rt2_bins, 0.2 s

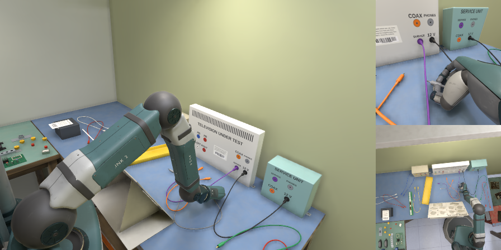R 621 240 8, 25 62 -74, 93 -37 0, 0, tips 18 35 106, 19 55 108, 7 44 64. Base. Camera 157 -439 720, 39 81 -43, 91 -41 5

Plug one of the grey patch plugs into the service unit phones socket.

0 130 125 154 129 130 124 255 127 124 130 127 132 131 128 129 127 128 128 128
